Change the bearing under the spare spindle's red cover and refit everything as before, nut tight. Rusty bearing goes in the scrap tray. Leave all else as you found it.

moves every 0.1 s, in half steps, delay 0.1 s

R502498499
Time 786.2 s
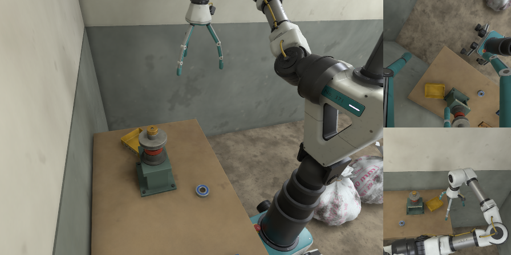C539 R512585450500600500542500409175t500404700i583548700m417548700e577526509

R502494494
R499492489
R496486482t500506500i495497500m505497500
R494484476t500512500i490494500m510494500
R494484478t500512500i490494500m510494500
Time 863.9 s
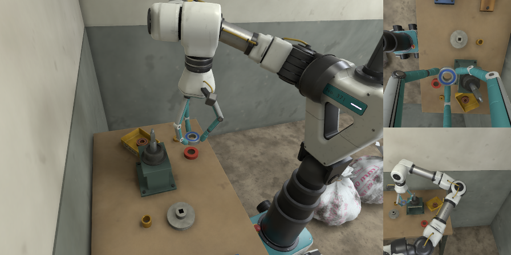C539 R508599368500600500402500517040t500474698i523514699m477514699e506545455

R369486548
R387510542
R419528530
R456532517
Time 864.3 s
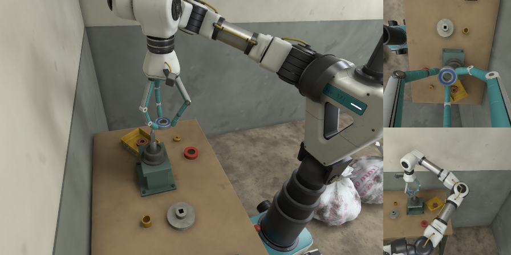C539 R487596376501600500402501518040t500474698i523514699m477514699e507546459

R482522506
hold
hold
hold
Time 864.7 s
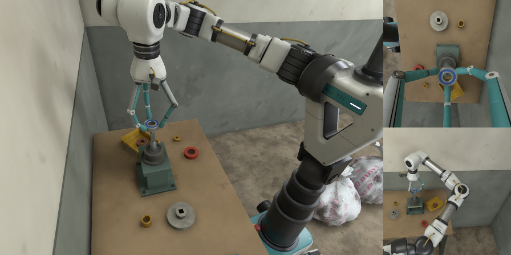C539 R481600378500600500402500517040t500474698i523514699m477514699e507549460

R505508497
R505520497
R505532497
R504536499
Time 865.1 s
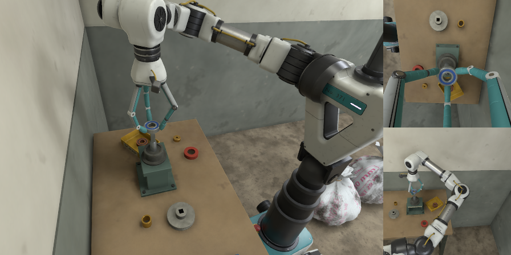C539 R481602378500600500402500517040t500474698i523514699m477514699e507549460

R504544499e501516513
R504548499t500520494i473485490m527482489
R502548499
R502544499
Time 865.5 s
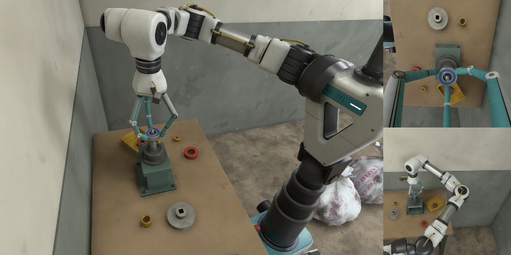C539 R481610378500600500402500517040t500474698i522514699m477514699e507552461

R502540499
R504534499
R504530499
R504526499
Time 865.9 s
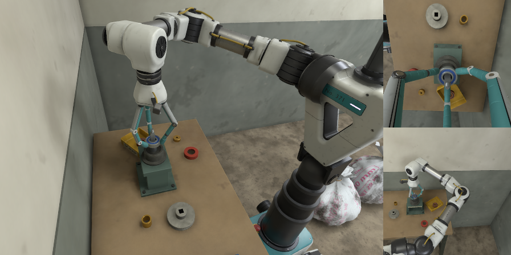C539 R481616378500600500402500517040t500475698i522514699m477514699e507554462

hold
R502508499
hold
hold
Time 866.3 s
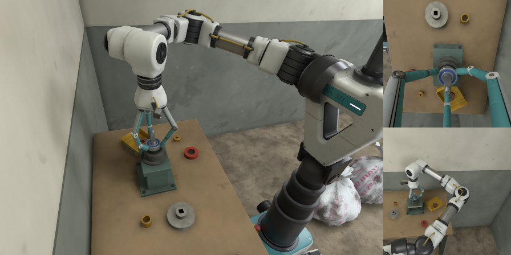C539 R481619378500600500402500517040t500475698i522515699m477514699e507556462

R502498501t500510498i486492496m514491496
R502492501t500501500i500500501m500500501
R502480501t500499500i501500500m499500500
R500468500t500499500i501501500m499501500
R502468499t500498499i501501499m499501499
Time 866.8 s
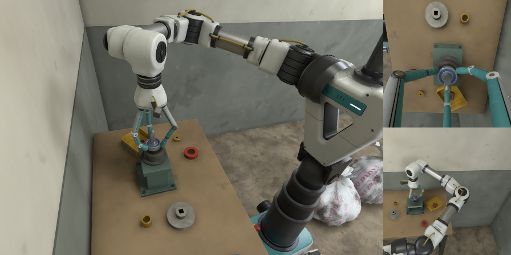C539 R481618378500600500402500517044t500472699i524516699m475515700e507556462

R502478499t500498500m498501500
Rt500497500i502501500m497501500
R502498499t500500501i500498501m501498500
R502504499t500506501i494495501m507495500
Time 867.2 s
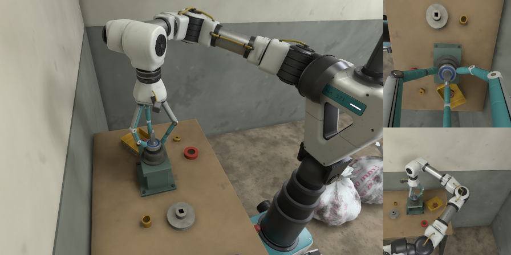C539 R481615378500600500402500517048t500470698i525516699m473516699e507555462

R504512499t500510501i491494500m510494500
R502518499t500502500i497498499m503498499
R502520499t500509497i488493496m512493496
R502522499t500501500i501500501m500500501
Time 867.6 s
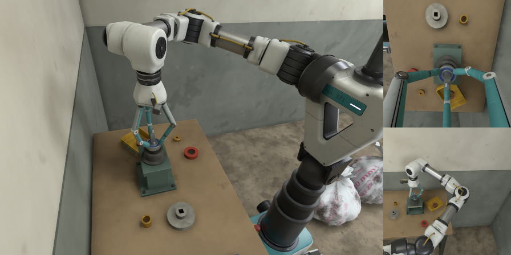C539 R481616378500600500402500517031t500477699i519511698m481510698e507555462

R502526501t500509498i491495498m509495498
R502532501t500516496i484489495m515491495
R499538502t500521493i477485491m522487492
R500542500
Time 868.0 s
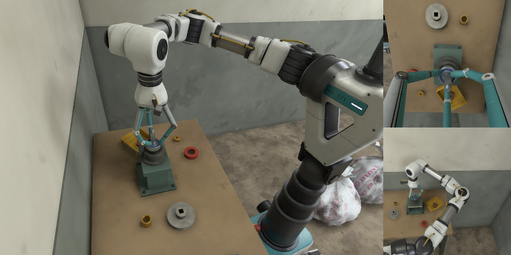C539 R482617377499600499402499517020t500480698i511508696m487508696e507556462

R498548501
R498552501
R498558501
R498558501e500516506
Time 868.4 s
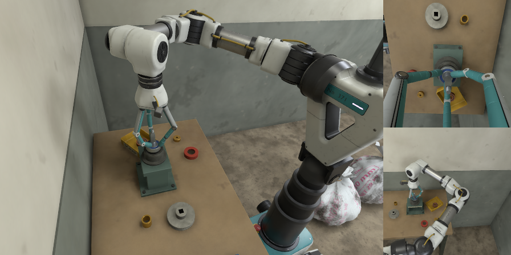C539 R482619377499600499402500517019t500481697i511508695m487507695e507557462

R498556501
R498548501
R498546501
hold
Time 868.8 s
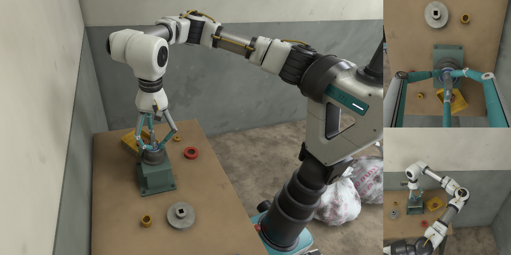C539 R482621377500600499402500517019t500482697i512507695m487507695e507557462

hold
R498520501
R498498501t500514496i485491495m516491495
R498482501t500505499i495497499m505497499
R499470502t500500499i500501500m500501500
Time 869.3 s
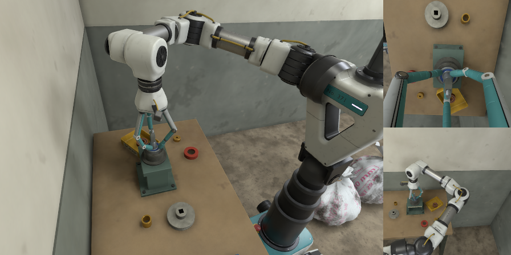C539 R482621377500600500402500517019t500481697i512506696m487506696e507557462

R502456501t500498500i500502500m499502500
R504438499t500495501i501503500m498503500
R507412498t500496501i502501500m497502500
R506392500t500496501i505503501m496503501e506458493
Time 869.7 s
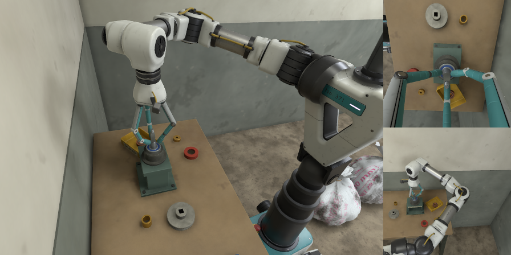C539 R481614378500600500402500517023t500480697i514508696m485508696e507555462

R514386508t500489501i511506502m490506502e510454501
R530400520t500484502i516509503m485509503
R558432547t500484501i516509502m484509502
R583466570i511506501
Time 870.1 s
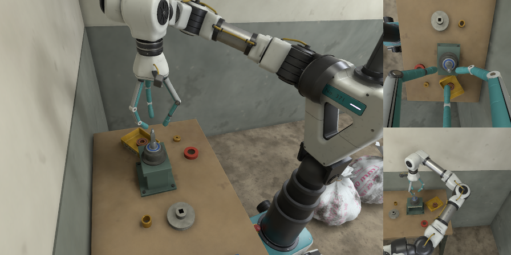C539 R483597380500600500402500517053t500465699i528516699m472516699e508548461

R599498588t500496500
R606522592
R599552586e556540600
R588578573m499501500e557546596
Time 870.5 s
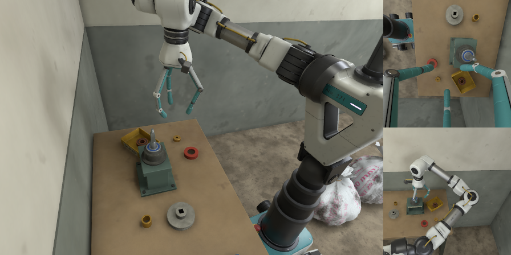C539 R498597394499600500402499517069t500459699i535520699m465520699e514549474

R571604558e553548580
R557622544
R539634531
R530640520
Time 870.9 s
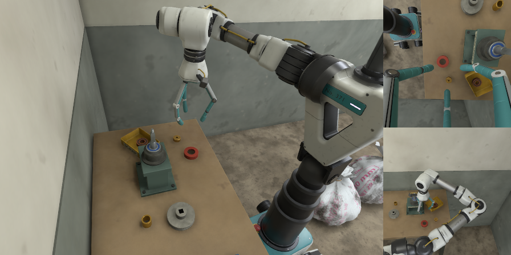C539 R510614403499600500402499517069t500459699i535520699m464521699e523557488

R519640513
R512636507
R507614504
R506588502
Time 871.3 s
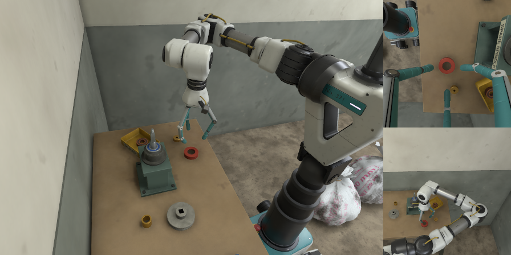C539 R512637406500600500402500518069t500459699i535520699m464521699e526565493

R504552499
hold
hold
hold
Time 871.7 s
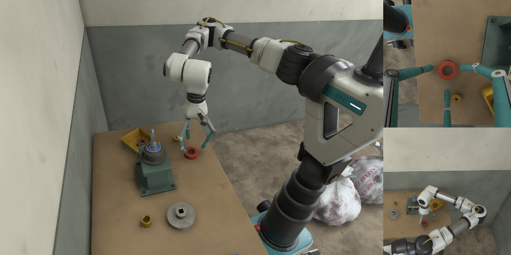C539 R513646406500600500402500517069t500459699i535520699m464521699e526568493

hold
R501510498
R501522498
R501538498e503504505
R503546497
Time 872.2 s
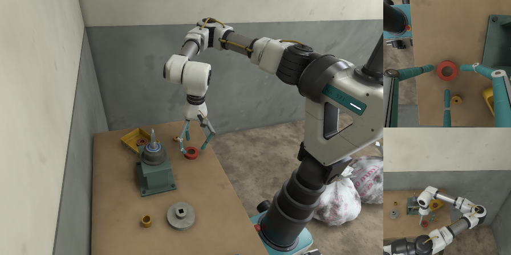C539 R512648406500600500402500517069t500459699i535520699m464521699e526569493

R502544499
R502534499t500502500i498499500m502499500
R502520499t500508500i496498500m507496500
R502510499t500510500m508495500
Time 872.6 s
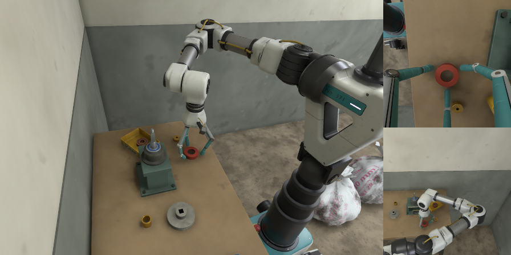C539 R512655406500600500402500517067t500460699i534520699m465520699e526570492

Rt500505500i496498500m504498500
Rt500503500i496498500m503498500
Rt500499500i496498500m499500500
Rt500504499i496497499m505497499
Rt500511498i489493497m513492497
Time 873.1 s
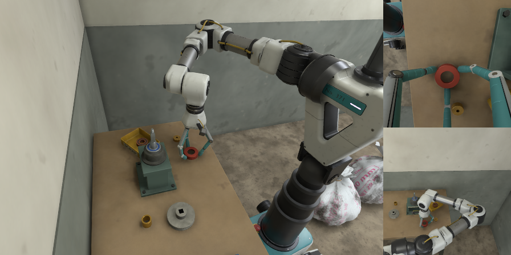C539 R512656406500600500402500517054t500467699i529517699m470517699e525570492

Rt500517496i482489495m521488495
R502488499t500517496i481489495m520487495
R502470499
R502438499m519486494
R502404499
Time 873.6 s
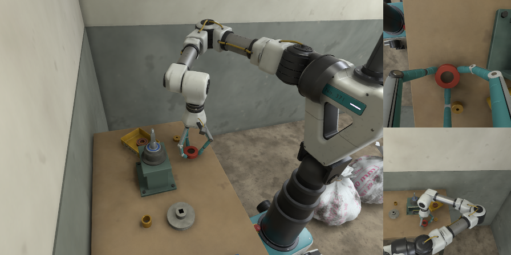C539 R512654406500600500402500517051t500469699i528516699m472517699e526570492

R501374496
R500358494
R494352490e495460495
R489352487e488454484
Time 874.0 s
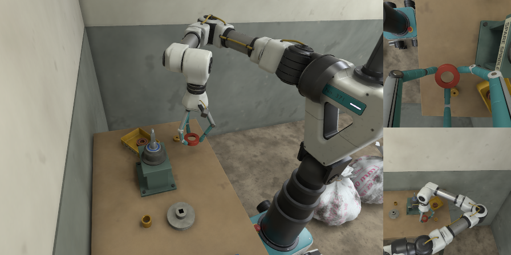C539 R512635406500600500402500517051t500469699i527516699m472517699e526566493

R480354480e482452474
R472356472e473450460
R461366459e464452449
R445378444e458446433
